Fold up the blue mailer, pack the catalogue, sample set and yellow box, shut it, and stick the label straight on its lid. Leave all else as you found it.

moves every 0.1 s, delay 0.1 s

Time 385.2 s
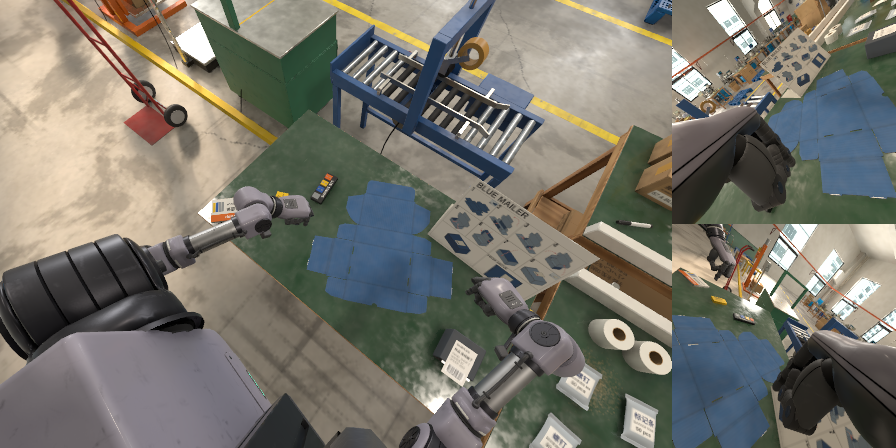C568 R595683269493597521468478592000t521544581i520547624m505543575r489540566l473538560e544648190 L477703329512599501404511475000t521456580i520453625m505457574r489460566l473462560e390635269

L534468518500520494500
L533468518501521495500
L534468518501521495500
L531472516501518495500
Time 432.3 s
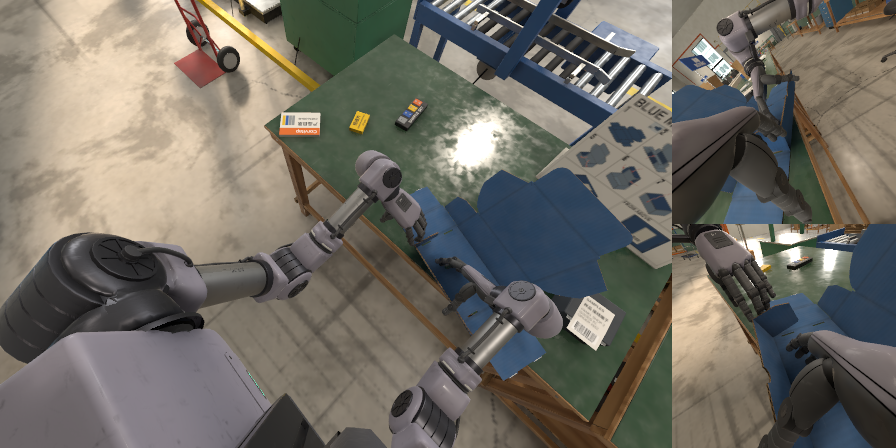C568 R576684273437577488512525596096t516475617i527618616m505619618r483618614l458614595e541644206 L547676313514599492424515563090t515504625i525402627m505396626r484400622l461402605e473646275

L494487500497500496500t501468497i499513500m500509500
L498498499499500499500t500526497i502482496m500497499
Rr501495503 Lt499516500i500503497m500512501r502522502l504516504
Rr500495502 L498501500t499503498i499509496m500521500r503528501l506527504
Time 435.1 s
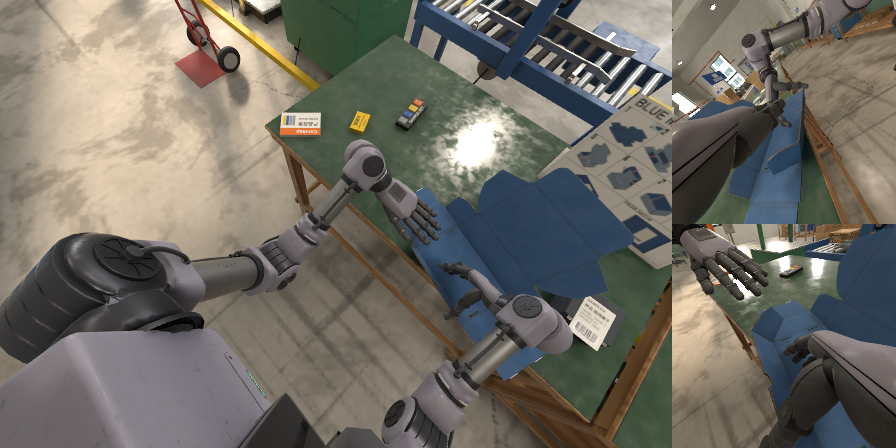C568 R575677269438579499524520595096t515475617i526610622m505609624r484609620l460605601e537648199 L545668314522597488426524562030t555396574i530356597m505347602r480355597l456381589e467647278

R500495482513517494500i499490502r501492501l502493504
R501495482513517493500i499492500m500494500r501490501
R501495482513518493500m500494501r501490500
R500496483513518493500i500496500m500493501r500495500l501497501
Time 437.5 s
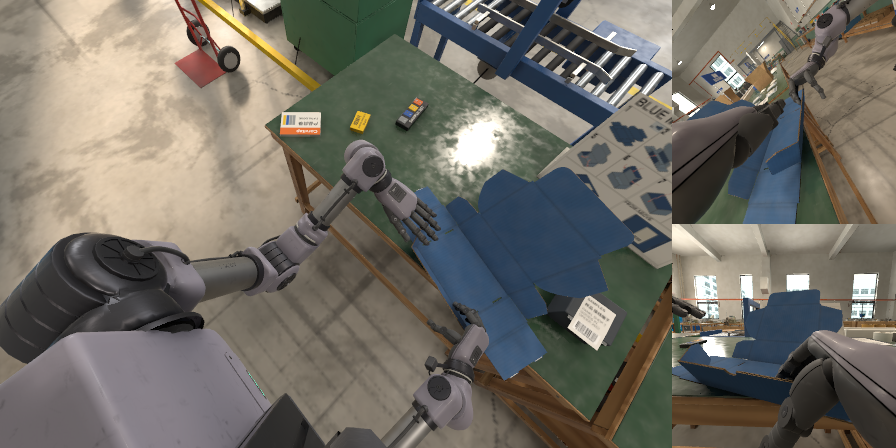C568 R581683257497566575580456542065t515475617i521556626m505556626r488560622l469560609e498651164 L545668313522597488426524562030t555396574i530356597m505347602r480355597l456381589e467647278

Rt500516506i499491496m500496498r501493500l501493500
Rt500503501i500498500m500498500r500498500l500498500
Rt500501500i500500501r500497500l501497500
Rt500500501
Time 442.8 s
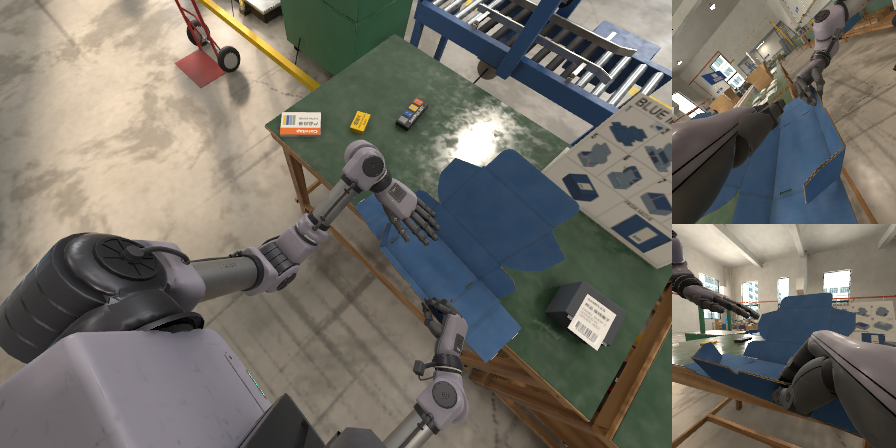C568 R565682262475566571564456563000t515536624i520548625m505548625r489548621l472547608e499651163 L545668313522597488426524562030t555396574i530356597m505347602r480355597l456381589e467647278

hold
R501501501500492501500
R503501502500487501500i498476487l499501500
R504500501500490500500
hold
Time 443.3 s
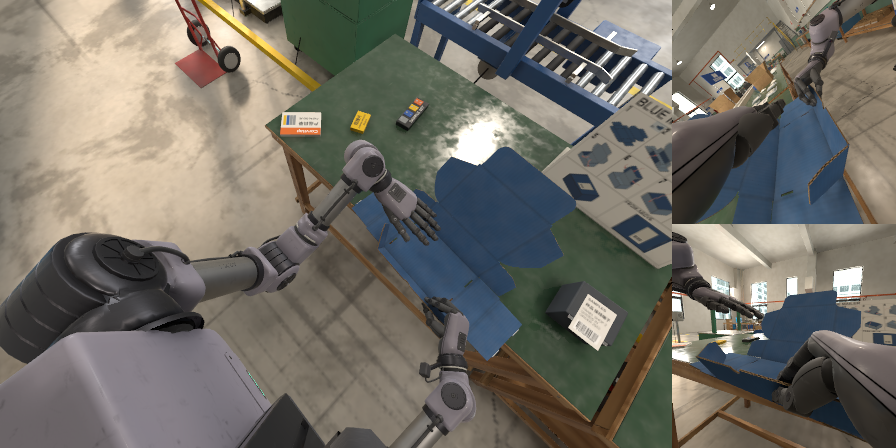C568 R565683262468566568558456569000t515536624i520548625m505548625r489547620l472548608e505652162 L545668313522597488426524562030t555396574i530356597m505347602r480355597l456381589e467647278

Rr500499500l499501501
hold
R500500500
Lt501500500i500501501
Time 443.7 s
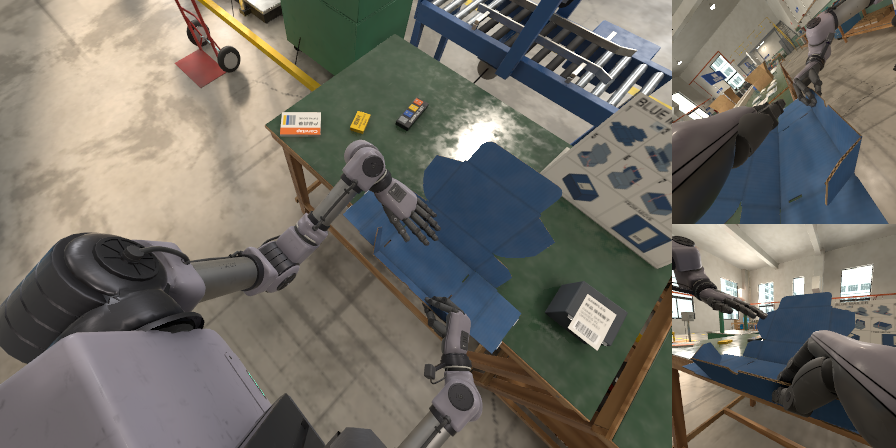C568 R565683262466566567555456571000t515536624i520547625m505548625r489548621l471550609e508652161 L545668313522597488426524562030t555396574i530356597m505347602r480355597l456381589e467647278

Rr500498499l500499500 Lt513510506i499506507m500503503r500501501
Lt523536522i498517516m500512511r501507507l500500499
Lt511565539i497525520m500527518r501513512l501504504
Rl500498499 Lt474586544i497530519m500538518r503528519l502509508
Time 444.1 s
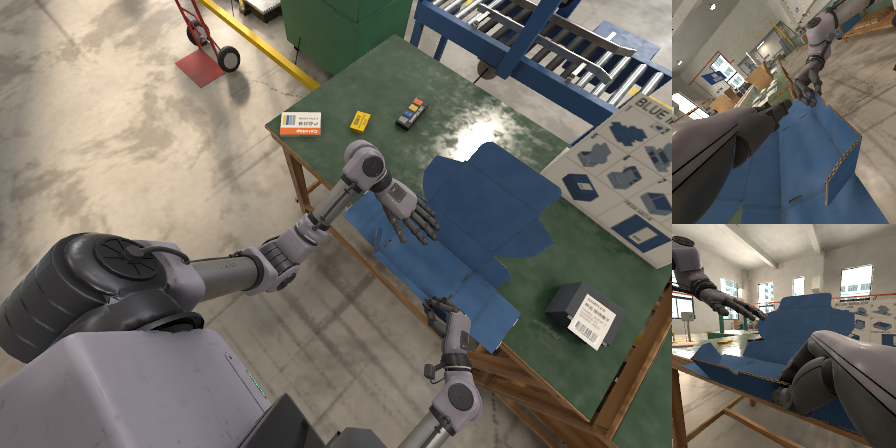C568 R565682262466566567555456571000t515536624i520547625m505548625r489548621l472549609e507652161 L545668313522597488426524562035t569408582i529363605m505351607r480357600l456381589e467647278

Lt445581528m500530511l502510509
Lt451552510i499512506m500518505r502516508l502510508
Lt473527498m500508501r501512505
Rl499501500 Lt487510497
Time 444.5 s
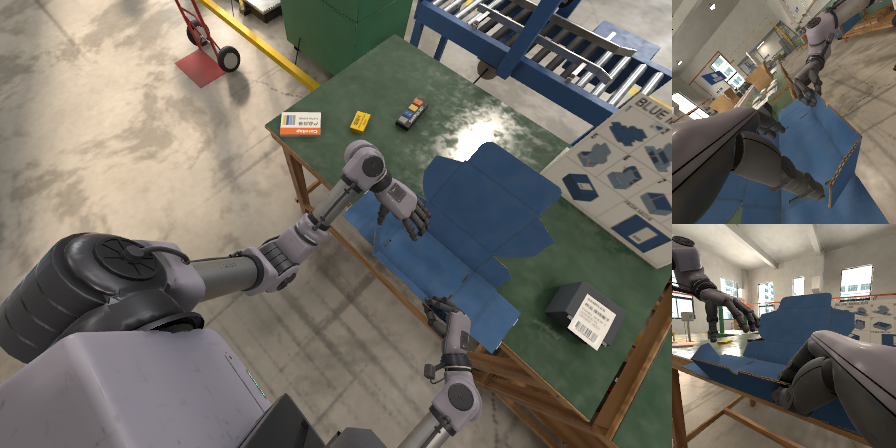C568 R565682262466566567555456571000t515536624i520547625m505548625r489548621l472547608e507652161 L545668313522597488426524562096t529503626i526393624m505390625r483385618l459393600e467647278

L502504501501500502500t493504499
L511521504505500509500l500499500
Ri498476486r500499500l499501501 L520536506508501514500t498500500r500501500
L521539505508501514500
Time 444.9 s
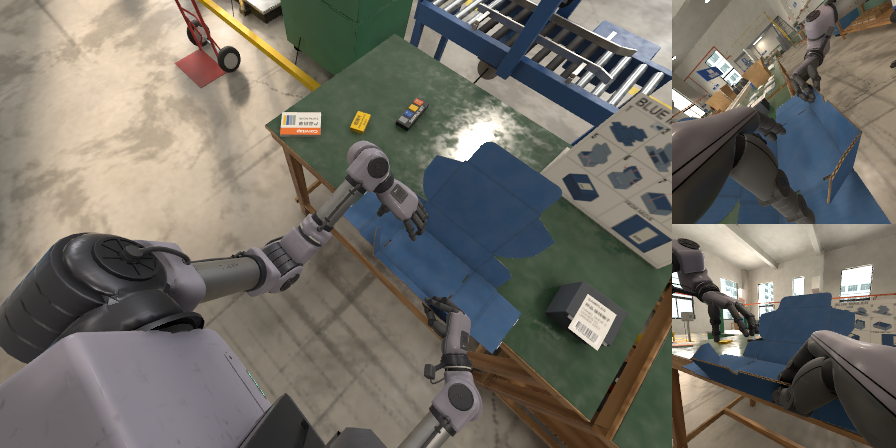C568 R565683262466566567555456571000t515536624i520547625m505548625r489548621l472548608e508652161 L546672314516598491424518563096t516513623i526395624m505394625r484393622l460399604e471645277

L514535504507501511500
L506528502504500506500
Rm500491495r500498499l500499500 L502523501502500502500
L500521501
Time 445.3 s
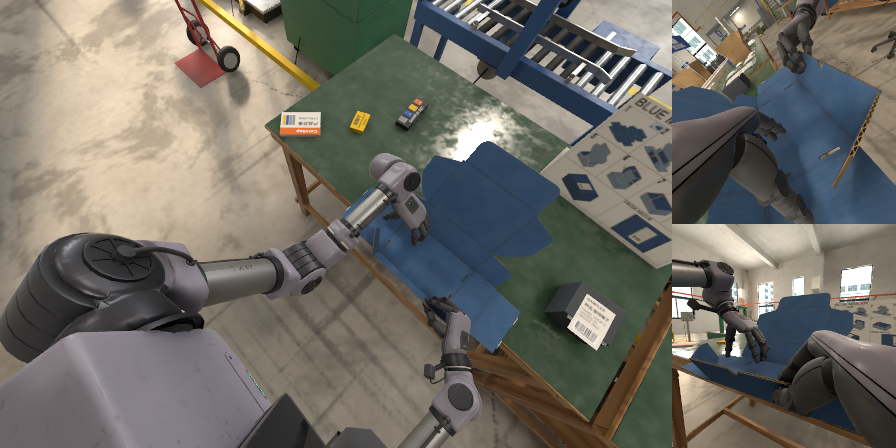C568 R565682262466566567555456571000t515536624i520547625m505548625r489548621l471549609e507652161 L552688316500600499424501564096t515512623i526395624m505394625r484394622l460398603e482641276

Rt504528488i499482491m500494496 L500518500
Rt501509498i500495498m500498499r500499500 L499514500
Rt500499500i500501500m500501500r500501500l500501500 Lm500500502
Rl500502500 Lm500500503
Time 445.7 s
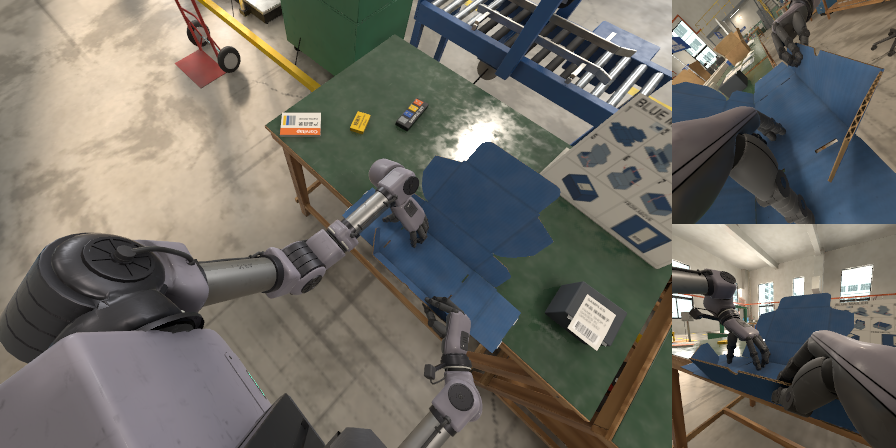C568 R565683262466566567555456571000t515535625i520548625m505548625r489548621l472548609e508652161 L553692317502600499424502565096t516513623i526395624m505394623r484394622l460398603e482641276

Rt500500499i500501500m500501500r500502500l499502500
Rt500500499i500501500m500501500r500502500l499502500
Rt500498499i500504500m500504500r500504500l499504500 Lt498498501m500499503
Rt500495500i501513501m500510500r499508500l499506500 Lm500499503
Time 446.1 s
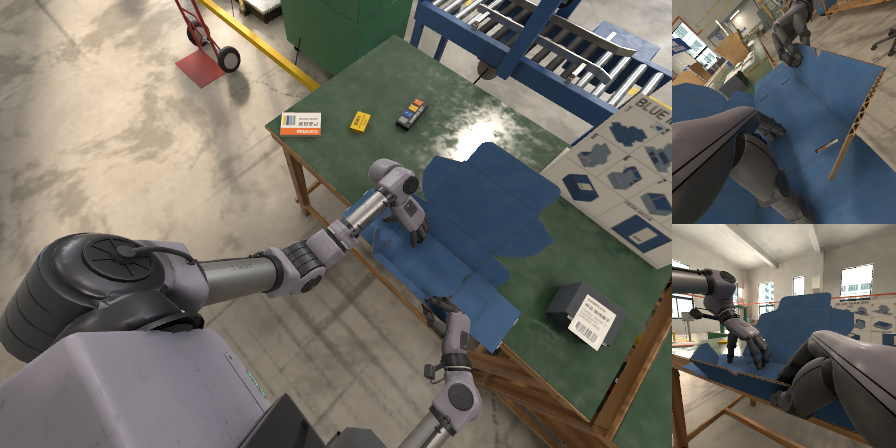C568 R565683262466566567555456571002t515532624i521549625m505549625r489550621l471550609e508652161 L553692317503600499424503565096t516513623i526395624m505394624r484394622l460398603e482641276

Rt500493500i501514500m500513500r499509500l498510500 L498513499m500499503
Rt500492500i501513500m500514500r499513500l497512500
Rt500495500i501508500
Rt500499500r499508501l498508500
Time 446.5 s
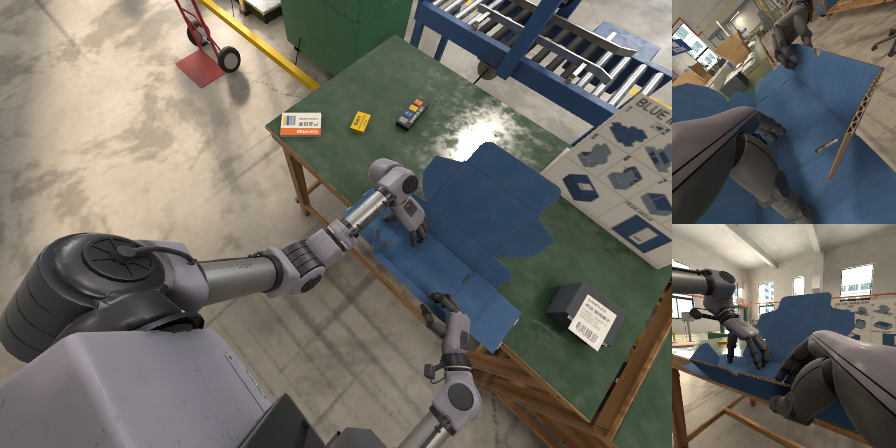C568 R565683263466566567555456571022t515526624i522563625m505563625r488560621l469561609e508652161 L553692317503600499425503566096t516513623i526395624m505393625r484394622l460398603e482641276

R501498497 Lt497498500
R503491490t500498500i500504500m500504500r500506500l499506500
R505484483t500499500i500503500m500503500r500503500l499503500
R507482480t500495500i501505500m500505500r500505500l499505500 Lt497498501
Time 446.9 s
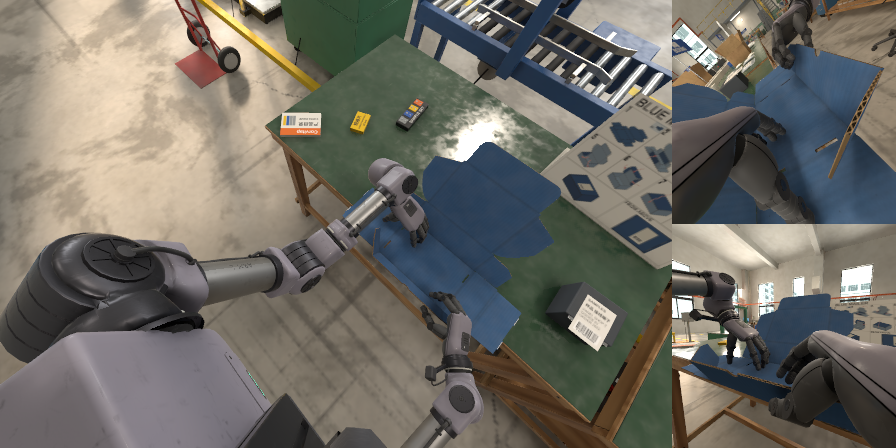C568 R566681261466566567555456571029t515524624i522568625m505568625r487569622l467569609e508652159 L552692317503600499425503565096t516512623i526395624m505393625r484394622l460398603e482641276

R507482481t500498500i500502500m500502500r500502500l500502500
R506481481t500495500i500505500m500505500r500505500l499505500
R505483483t500493500i501507500m500507500r499507500l499506500
R504491490t500494500l499506500 Lt497497500
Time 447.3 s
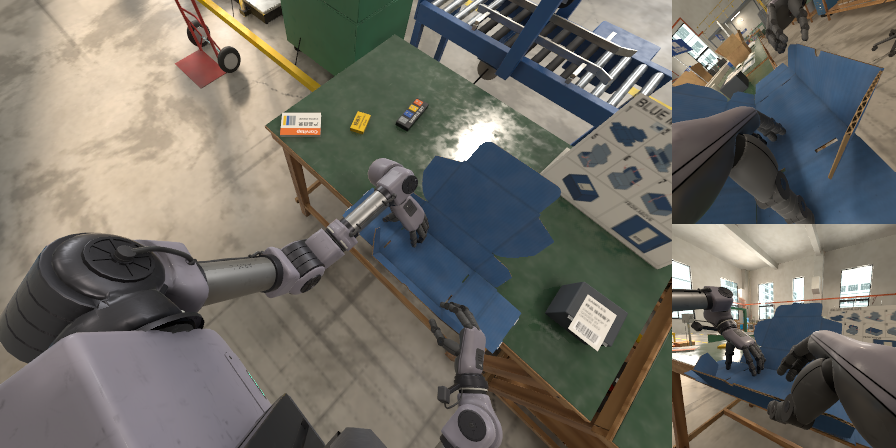C568 R568673253466566567555456571037t515520624i523573625m505573625r487573622l466574609e513650148 L552692317503600499424503565096t516513623i526395624m505393625r484394622l460398603e482641276

hold
hold
Lm500500502
R501499499
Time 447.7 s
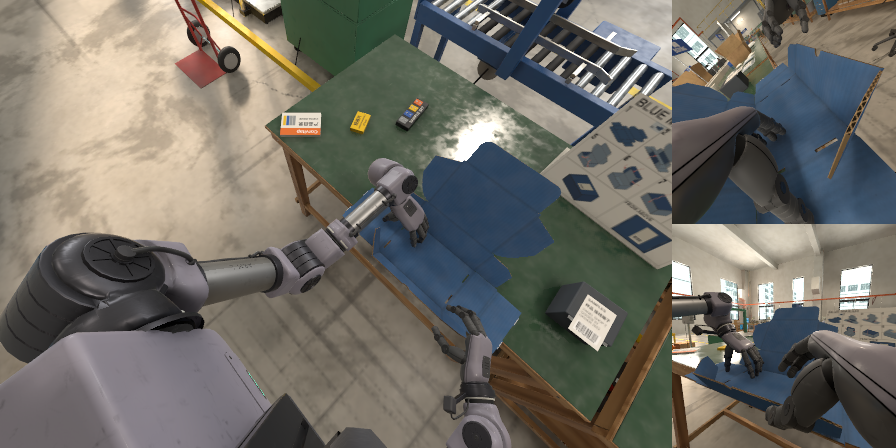C568 R569671251466566567555456571049t515514624i523579625m505579625r486579622l465579609e515649144 L552692317503600499424503565096t515512623i526395624m505393625r484394622l460398603e482641276

Lt497496501
Lm500501502
R500500499 Lt497495501
hold
R502500500499500501500t500499500i500502500m500502500r500501500l500502500 Lm500501502
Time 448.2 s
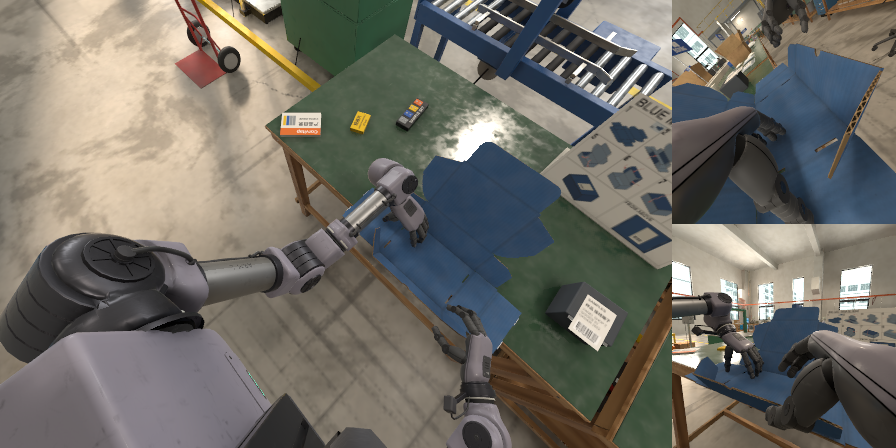C568 R569670251466566567555456571049t515514624i523579625m505579625r486579622l465579609e514649145 L552692317503600499424503565096t515512623i526395624m505393625r484394622l460398603e482641276

R507499506491500505500t500495500i500505500m500505500r500505500l499505500
R513497513483500509500t500499500i500501500m500501500r500501500l500501500 Lm500502502
R517496517480500511500t500496500i500503500m500503500r500503500l499502500
R517499516479500511500t500499500i500501500m500501500r500501500
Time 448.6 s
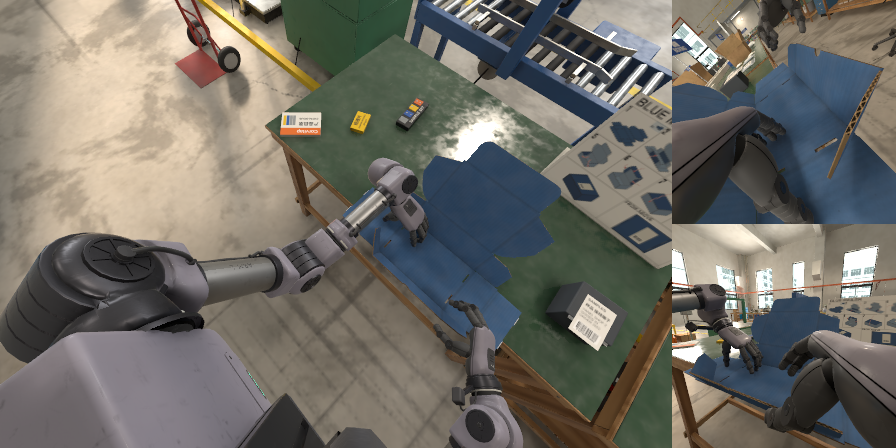C568 R571670254461571559558470576055t515512624i524582625m505582625r486582622l464583609e516652153 L552692317503600499424503565096t515512623i526395624m505393625r484394622l460398603e482641276

R513508515483502509500t500495500i500505500m500505500r500505500l499503501
R509519515487503507500t501493500i501507500m500507500r499507500l499506500
R506526514492503504500t501490500i501510500m500510500r499510500l498507499 Lm500503502
R505526516495501502500t500489500i501510500m500511500r499511500l498509497
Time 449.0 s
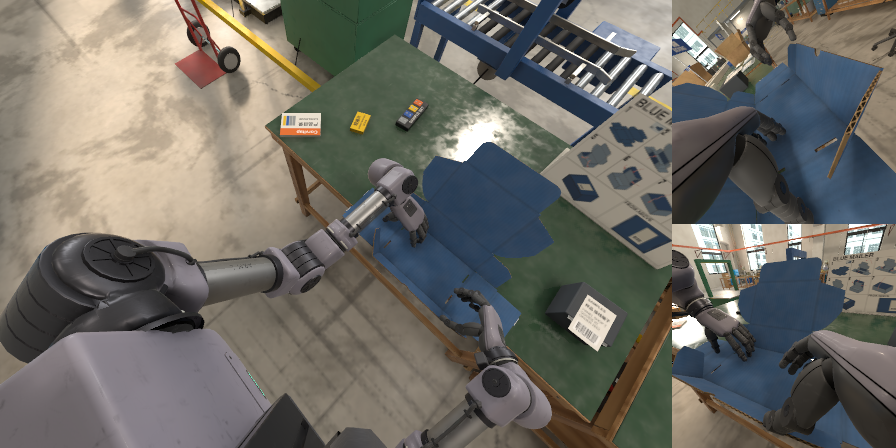C568 R576674260451577541562498578064t515507624i524587625m505587625r486587622l464587610e522654173 L552692317503600499424503565096t515512623i526395624m505393625r484394622l460398603e482641276

R505517519495493502500t500489500i501511500m500511500r499511500l498509496
R505507523493486504500t500488499m500511501r499509500l498508496
R502501522491482504500t500488497i501510498m500511499r499510499l498508496
R497501518490479504500t500490496i501510496m500510497r499511497l498510494
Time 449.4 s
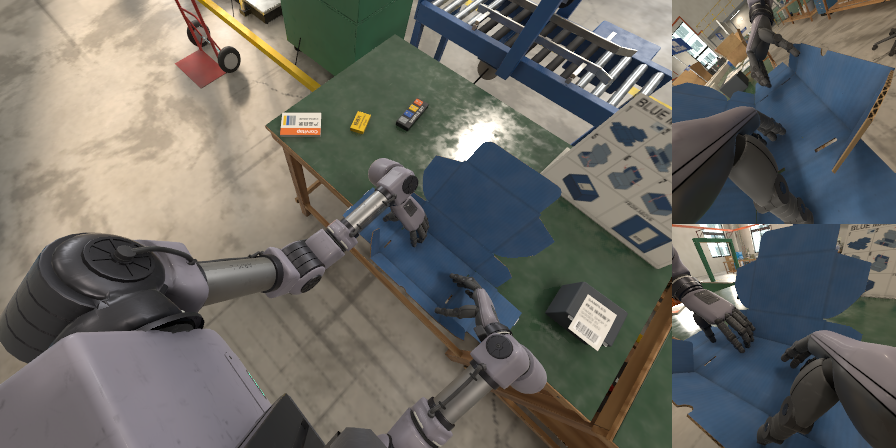C568 R578682269443577529554509584093t515493624i525601625m505601625r484601622l462596606e528652186 L552692317503600499424503565096t515512623i526395624m505393625r484394622l460398603e482641276

R493501512490479503500t500489495i501511495m500510495r499511495l497512492 Lm500504502
R490502507491480503500t500489495i501511494m500511494r499509495
R488504504491480503500t500491496i501509495m500509495r499508495l498511492
R489505503491482502500
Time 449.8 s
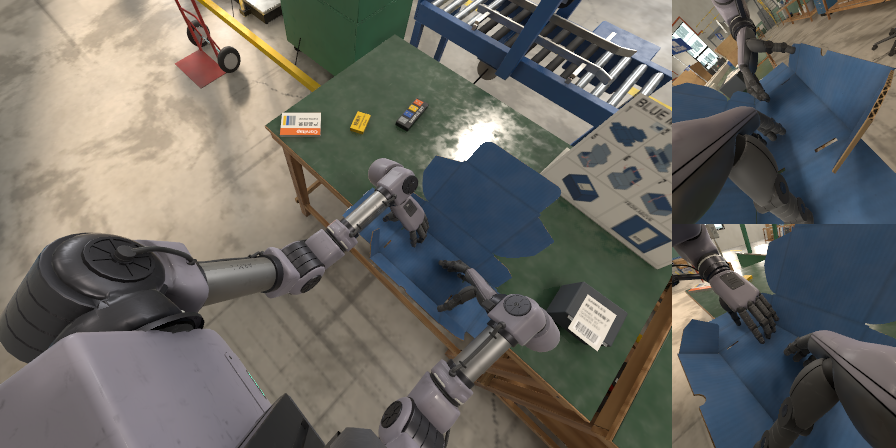C568 R575683274435576498525524594096t515479619i527613620m505614621r483614617l459606601e537646202 L552692317503600499424503565096t515512623i526395624m505393625r484394622l460398603e482641276

R494509502493489501500t500498499i500502498
R496515499495496501500r500502499 Lm500504503
R495516495r499505498
hold
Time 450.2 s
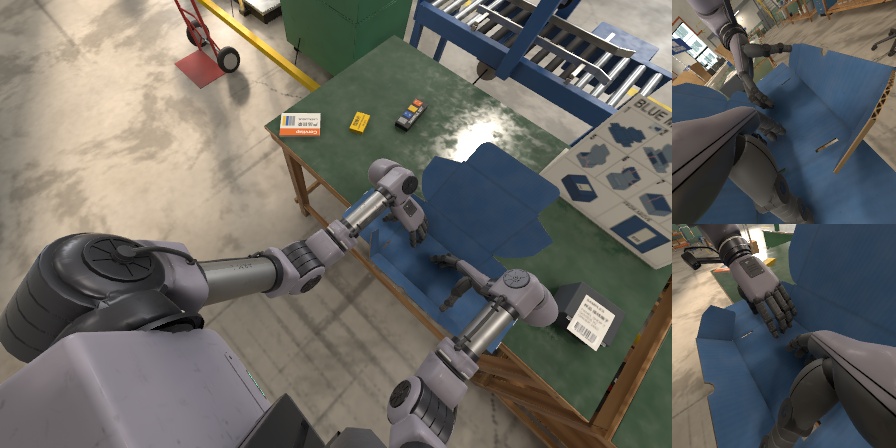C568 R573684276437575482509530595096t515474617i527618616m505620618r483613615l458614594e540642210 L553692317503600499424503565096t515512623i526395624m505393625r484394622l460398603e482641276

Rr499510497
Rr499511497
Rr499513497
Rr499513497
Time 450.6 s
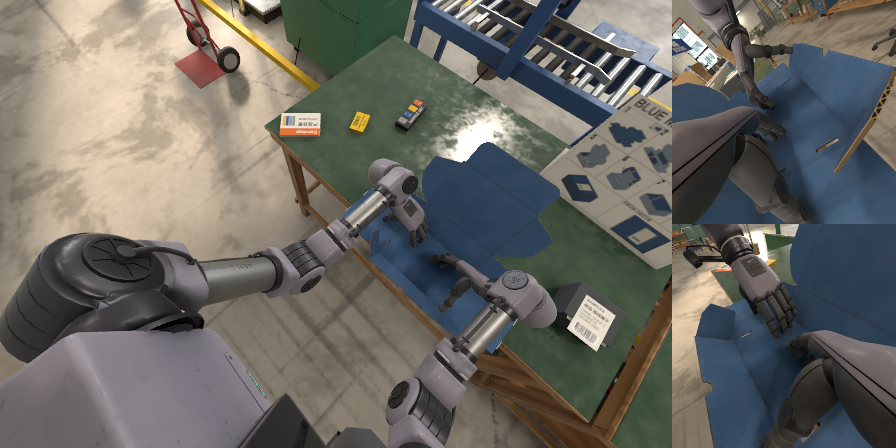C568 R573684276438576483509528595096t515474617i527618616m505620618r483612615l458614594e539642210 L553692317503600499424503565096t515512623i526395624m505393625r484394622l460398603e482641276

Rr499514496 Lm500504503
Rr498515495
hold
Rr498516494
Rr498518493
Rr498519493
R495514495r498520492
